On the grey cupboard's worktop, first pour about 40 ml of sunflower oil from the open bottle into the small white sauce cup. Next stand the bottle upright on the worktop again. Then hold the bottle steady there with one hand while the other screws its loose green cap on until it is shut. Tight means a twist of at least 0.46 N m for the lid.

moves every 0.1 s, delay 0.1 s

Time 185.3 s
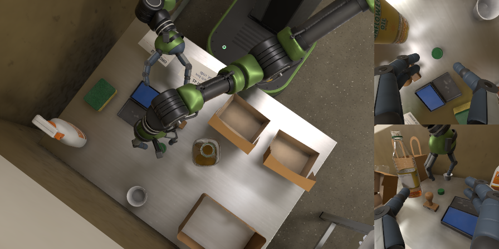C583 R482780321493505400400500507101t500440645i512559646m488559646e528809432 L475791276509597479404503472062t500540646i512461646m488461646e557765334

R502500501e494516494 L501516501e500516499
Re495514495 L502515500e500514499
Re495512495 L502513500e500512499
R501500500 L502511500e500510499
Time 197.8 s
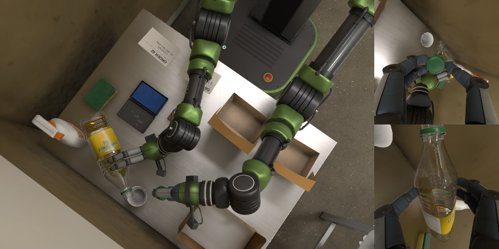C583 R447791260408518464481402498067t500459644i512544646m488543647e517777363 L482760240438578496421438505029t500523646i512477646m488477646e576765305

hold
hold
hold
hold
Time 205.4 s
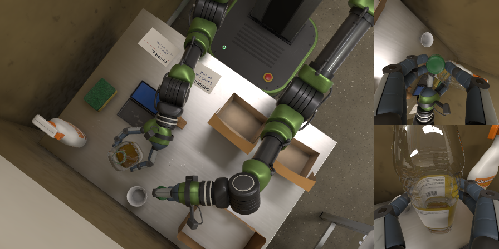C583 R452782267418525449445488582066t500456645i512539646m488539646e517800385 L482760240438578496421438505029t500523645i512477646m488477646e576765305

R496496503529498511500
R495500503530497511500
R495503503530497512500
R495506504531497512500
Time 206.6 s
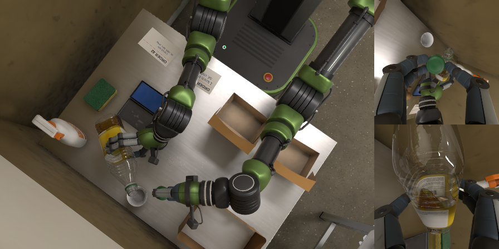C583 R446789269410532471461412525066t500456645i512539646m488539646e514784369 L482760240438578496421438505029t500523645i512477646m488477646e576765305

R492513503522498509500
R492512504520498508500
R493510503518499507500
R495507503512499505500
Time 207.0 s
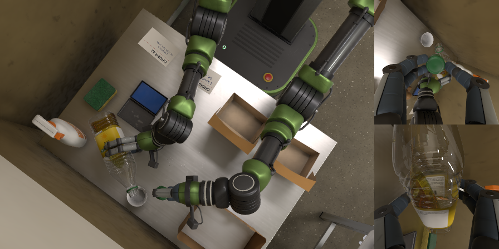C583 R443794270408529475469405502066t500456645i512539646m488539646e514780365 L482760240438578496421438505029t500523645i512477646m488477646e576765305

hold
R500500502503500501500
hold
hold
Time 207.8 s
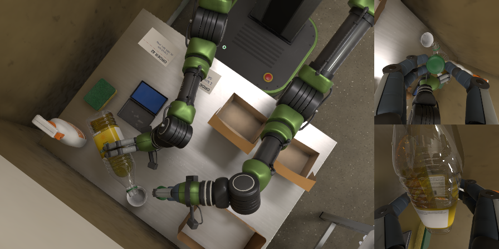C583 R442796270406528478473404491065t500456645i512539646m488539646e514777363 L482760240438578496421438505029t500523645i512477646m488477646e576765305

R500496498510500505500 Lt500493498m500507498
R501493500508500504500t500532493i500474494
R501493501
R501494501503500502500
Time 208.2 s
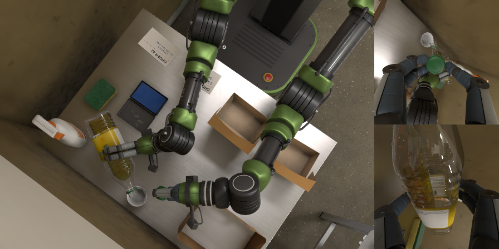C583 R441795269405525481479404481065t500456645i512539646m488539646e514771360 L482760240438578496421438505029t500523645i512477646m488477646e576765305

hold
R500498502
hold
hold
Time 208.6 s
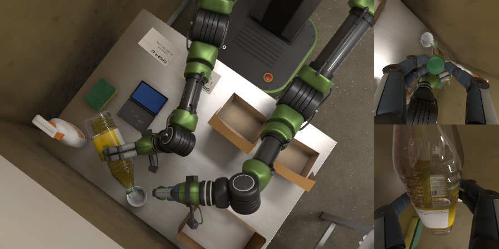C583 R441794269405524481480404479065t500456645i512539646m488539646e514770359 L482760240438578496421438505029t500523645i512477646m488477646e576765305

hold
hold
hold
hold
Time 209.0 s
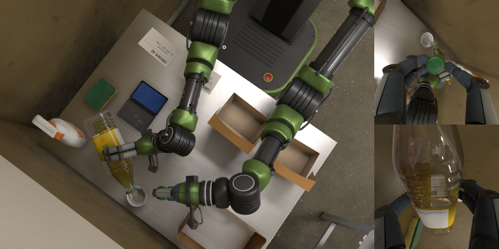C583 R441794269405524481480404479065t500456645i512539646m488539646e514770359 L482760240438578496421438505029t500523645i512477646m488477646e576765305

hold
hold
hold
hold
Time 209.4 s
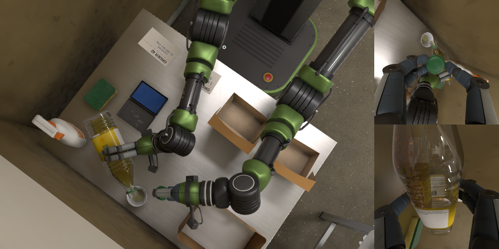C583 R441794269405524481480404479065t500456645i512539646m488539646e514770359 L482760240438578496421438505029t500523645i512477646m488477646e576765305

hold
hold
hold
hold
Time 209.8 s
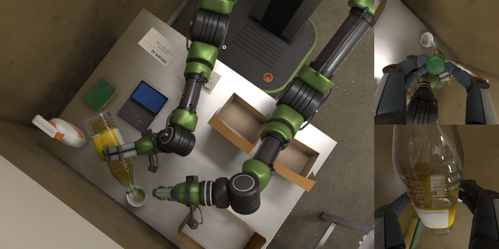C583 R441794269405524481480404479065t500456645i512539646m488539646e514770359 L482760240438578496421438505029t500523645i512477646m488477646e576765305

hold
R500496502501500500500
R501495502502500501500
hold
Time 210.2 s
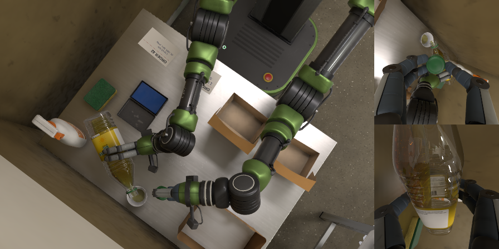C583 R441794269405524482480404479065t500456645i512539646m488539646e514770359 L482760240438578496421438505029t500523645i512477646m488477646e576765305

hold
hold
hold
R500498502
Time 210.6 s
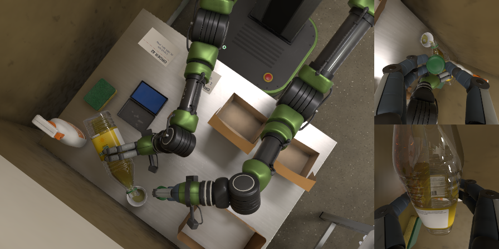C583 R441794269404523482481404477065t500456645i512539646m488539646e514769359 L482760240438578496421438505029t500523645i512477646m488477646e576765305

hold
hold
hold
hold
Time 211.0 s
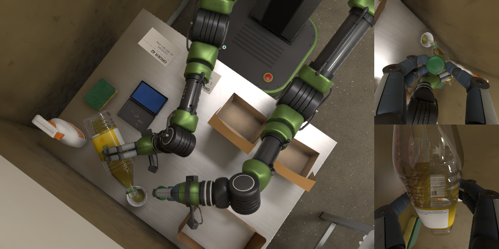C583 R441793269404523482481404477065t500456645i512539646m488539646e514769359 L482760240438578496421438505029t500523645i512477646m488477646e576765305

hold
hold
hold
hold
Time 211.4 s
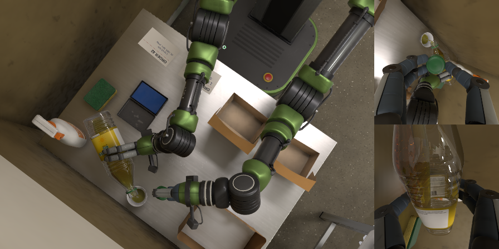C583 R441793269404523482481404477065t500456645i512539646m488539646e514769359 L482760240438578496421438505029t500523645i512477646m488477646e576765305

hold
R501497501501500500500
R501496501
R501496501501500501500
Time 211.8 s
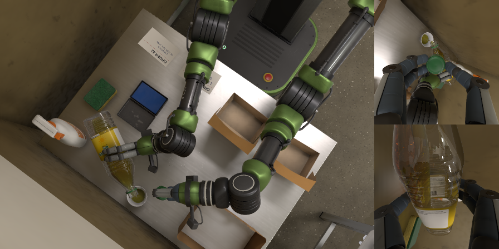C583 R441793269404524482481405477065t500456645i512539646m488539646e514769359 L482760240438578496421438505029t500523645i512477646m488477646e576765305

hold
hold
hold
hold
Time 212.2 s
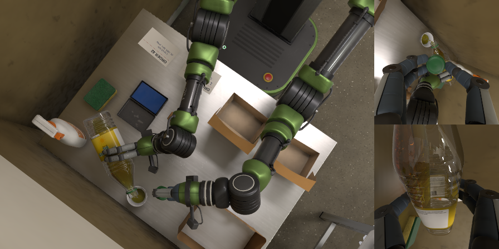C583 R441793268404523482482405476065t500456645i512539646m488539646e515768358 L482760240438578496421438505029t500523645i512477646m488477646e576765305

hold
hold
hold
hold
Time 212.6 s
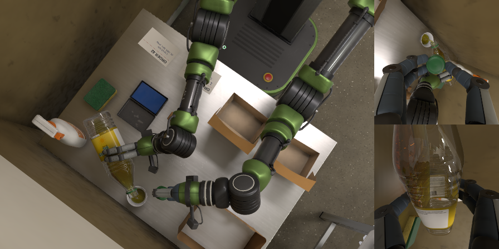C583 R441793268404523482482405476065t500456645i512539646m488539646e515768358 L482760240438578496421438505029t500523645i512477646m488477646e576765305

hold
hold
hold
hold
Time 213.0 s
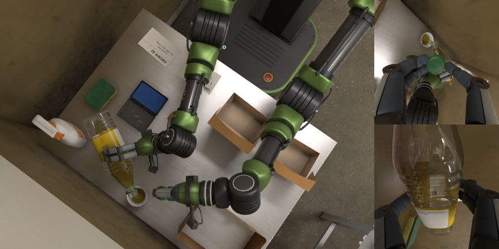C583 R441793268404523482482405476065t500456645i512539646m488539646e515768358 L482760240438578496421438505029t500523645i512477646m488477646e576765305

hold
hold
hold
hold
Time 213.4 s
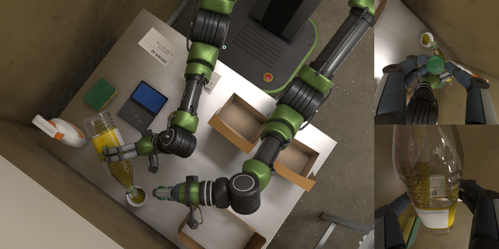C583 R441793268404523482482405476065t500456645i512539646m488539646e515768358 L482760240438578496421438505029t500523645i512477646m488477646e576765305

hold
R499504504490500495500
R498509506482500491500
R498509506482500491500
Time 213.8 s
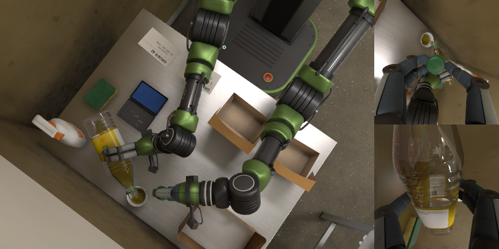C583 R441794269405524481480404480065t500456645i512539646m488539646e515769359 L482760240438578496421438505029t500523645i512477646m488477646e576765305

R499505505
hold
hold
hold
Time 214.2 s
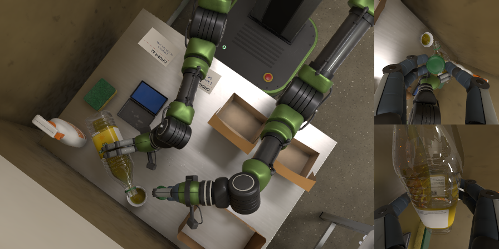C583 R441796270407528478473404493065t500456645i512539646m488539646e514776363 L482760240438578496421438505029t500523645i512477646m488477646e576765305

hold
hold
hold
R504490509495494492500
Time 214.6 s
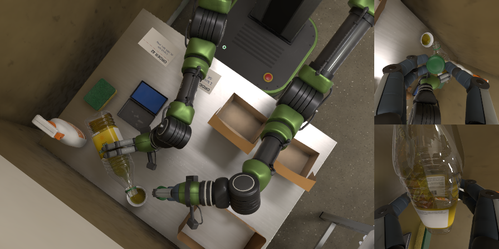C583 R441796270407528478473404493065t500456645i512539646m488539646e514776363 L482760240438578496421438505029t500523645i512477646m488477646e576765305

R508481516491489485500
R512474521487484479500
R514472521485483477500
R515474517485482476500
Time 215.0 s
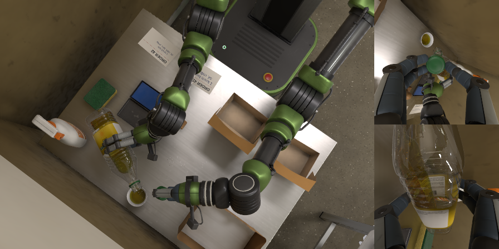C583 R444791273415539465459409498065t500456645i512539646m488539646e512782368 L482760240438578496421438505029t500523645i512477646m488477646e576765305

R515476513485482476500
R515478508485482476500
R515480504484483476500
R516482501484483475500
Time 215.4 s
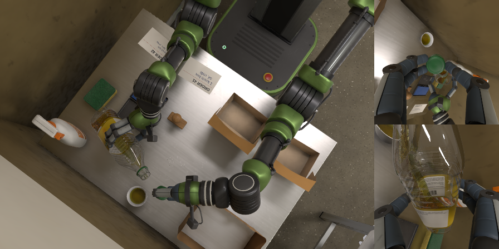C583 R448785276436551443437423502065t500456645i512539646m488539646e506787375 L482760240438578496421438505029t500523645i512477646m488477646e576765305

R518485498484484475500
R519487495484484474500
R520490493484485474500
R520493492484485474500
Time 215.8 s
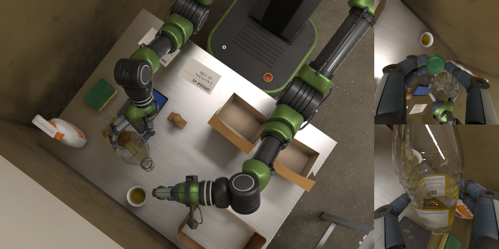C583 R455781275462554425418443501065t500456645i512539646m488539646e500788378 L482760240438578496421438505029t500523645i512477646m488477646e576765305

R521495492484486474500 L500496503500499499500
R523497492483487474500 L496480513500495492500
R525499492483487474500 L491462525500489485500
R526502493482488474500 L487447536500485480500
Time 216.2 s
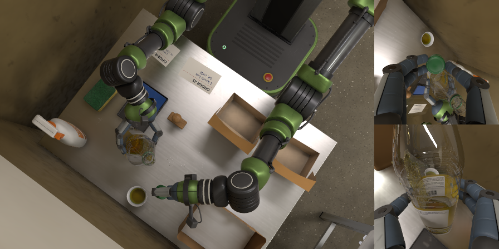C583 R462779271489547412405468495065t500456645i512539646m488539646e496788382 L482758241441581494419441503029t500523645i512477646m488477646e575764305

R526505496482489474500 L485443544500482477500
R524511499484491478500 L484446549500481476500
R520515500487493482500 L483453554500480475500
R514516501491496489500 L482466556500479474500
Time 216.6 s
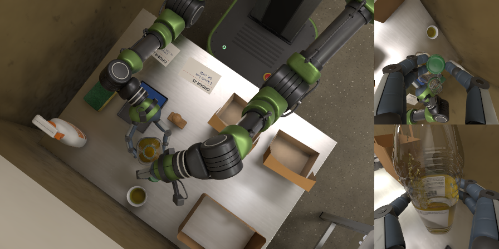C583 R470781270510530405401493487065t500456645i512539646m488539646e496792385 L477742254465592486408463487029t500523645i512477646m488477646e563753310

R509515501495497493500 L481479558499478473500
L481499555499479472500
R503505501 L482513550498480473500
R502502501500500500500 L488516535498486480500
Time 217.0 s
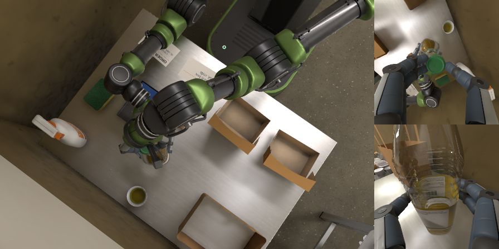C583 R473785270515523404401500485065t500456645i512539646m488539646e498794388 L471736271497598482407490465029t500523645i512477646m488477646e548738323

L495511519
hold
hold
hold
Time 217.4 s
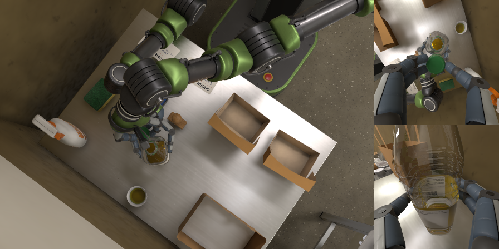C583 R473785270515523404401500485065t500456645i512539646m488539646e498794388 L469740278512597481410502457029t500523645i512477646m488477646e543732331

hold
hold
hold
L502499499
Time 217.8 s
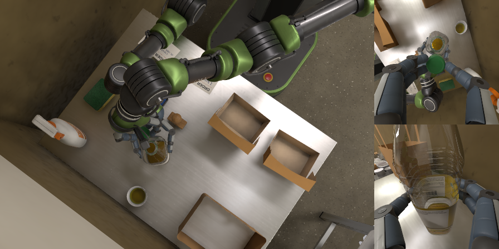C583 R473785270515523404401500485065t500456645i512539646m488539646e498794388 L469740278512597480410502457029t500523645i512477646m488477646e543732331

L502500498
hold
hold
L502499500
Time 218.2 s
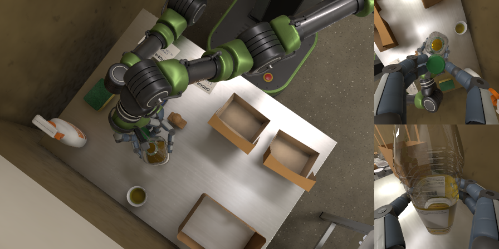C583 R473785270515523404401500485065t500456645i512539646m488539646e498794388 L469740278512597480410502457029t500523645i512477646m488477646e543732331

hold
hold
L507499491500498500500
L511500482500497500500
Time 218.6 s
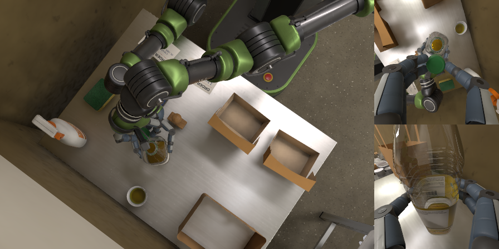C583 R473785270515523404401500485065t500456645i512539646m488539646e498794388 L469740277512597480410502457029t500523645i512477646m488477646e543732331

L514502477
L513504479500497500500
L509508486
L506510493
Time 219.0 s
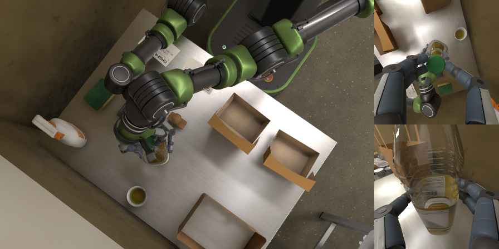C583 R473785270515523404401500485065t500456645i512539646m488539646e498794388 L473741271513597481411502454029t500523645i512477646m488477646e545731328

L504513497
L502514499
L502513500
L501511500
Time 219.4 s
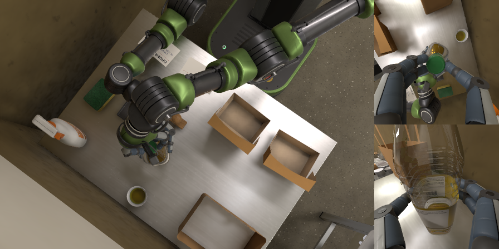C583 R473785270515523404401500485065t500456645i512539646m488539646e498794388 L473745270513597481412503453029t500523645i512477646m488477646e545735327

L502507501
hold
hold
L501503500
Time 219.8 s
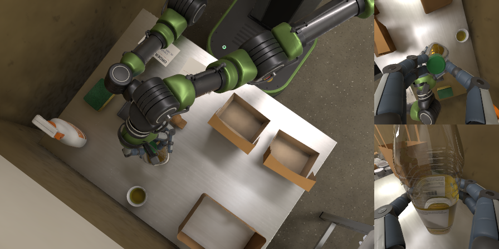C583 R473785270515523404401500485065t500456645i512539646m488539646e498794388 L473747270513597481412502453029t500524645i512477646m488478646e546737327

L501503500
hold
L501503500501503500500t500489498i500510497m500508498
L502503501501516500500t500479493i500518494m500516495
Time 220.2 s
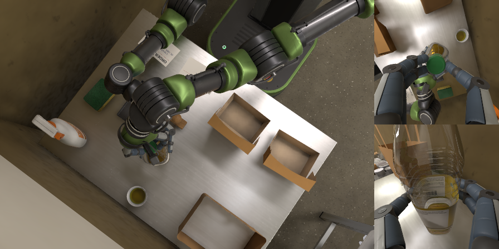C583 R473785270515523404401500485065t500456645i512539646m488539646e498794388 L473747270513597481412502453029t500524645i512477646m488478646e546736327

L503503501501532500500t500469485i500526489m500524490
L503503501500547500500t500469485m500524490
L503503501500555500500t500469485i500527488m500524490
L504502500500559500500
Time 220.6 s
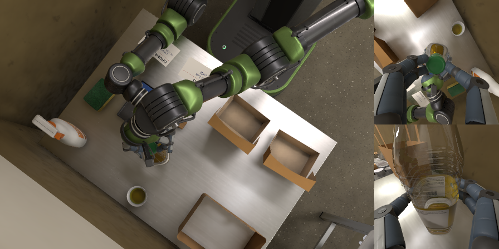C583 R473785270515523404401500485065t500456645i512539646m488539646e498794388 L473747270506597478401503485026t500522645i512478646m488479645e547739325

L504502500501560500500
L503502499501561501500
L503502499501560501500
L503502499501555501500
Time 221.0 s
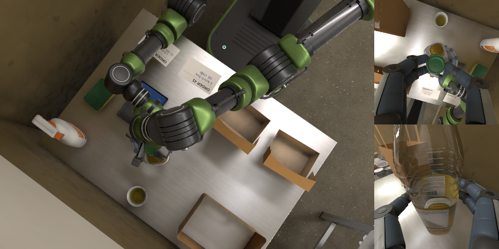C583 R473785270515523404401500485065t500456645i512539646m488539646e498794388 L474747270492597478412503547026t500522645i512478645m488479645e551739319

L503502500501546501500
L502501501501532501500
hold
hold
